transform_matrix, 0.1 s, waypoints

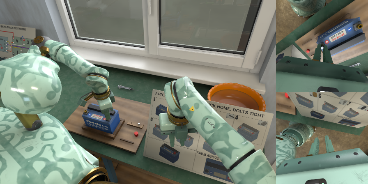R 401 -263 228, 0 -1 -100, 63 -77 1, 21. L 407 78 143, 0 0 -100, 51 86 0, 9. Base. Camera 56 -415 772, 57 49 -66, 60 -80 -8
right matrix: 0.773 0.634 0.002 0.401 0.634 -0.773 -0.006 -0.263 -0.002 0.006 -1.000 0.228; gripper: 0.021
left matrix: -0.860 0.510 -0.002 0.407 0.510 0.860 0.001 0.078 0.002 0.000 -1.000 0.143; gripper: 0.009
base: 0.000 0.000 0.000

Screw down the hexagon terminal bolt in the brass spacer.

right matrix: 0.773 0.634 0.010 0.402 0.634 -0.773 0.002 -0.263 0.009 0.005 -1.000 0.228
left matrix: -0.861 0.508 -0.002 0.407 0.508 0.861 0.001 0.078 0.003 0.000 -1.000 0.143; gripper: 0.019
base: 0.000 0.000 -0.001
